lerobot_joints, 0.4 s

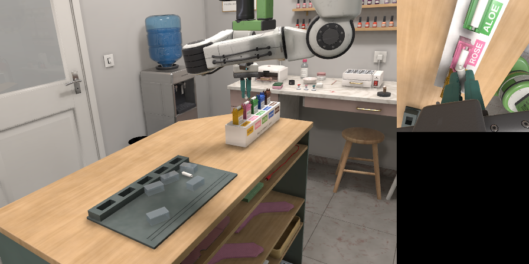R joints -34 81 86 102 -82 -96 -25, 757 -137 192, -1 0 -100, -67 -75 0, 10. Torso joints 526. Base. Camera -157 830 531, 74 -58 -35, -63 -77 -6
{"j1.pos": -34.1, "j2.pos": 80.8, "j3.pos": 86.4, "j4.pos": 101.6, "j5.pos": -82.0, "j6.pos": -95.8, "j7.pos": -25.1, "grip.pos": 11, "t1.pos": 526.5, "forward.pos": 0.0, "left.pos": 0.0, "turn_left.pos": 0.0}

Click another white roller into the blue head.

{"j1.pos": -18.5, "j2.pos": 82.2, "j3.pos": 85.0, "j4.pos": 86.3, "j5.pos": -81.9, "j6.pos": -94.2, "j7.pos": -8.3, "grip.pos": 1, "t1.pos": 527.0, "forward.pos": 0.0, "left.pos": 0.0, "turn_left.pos": 0.0}
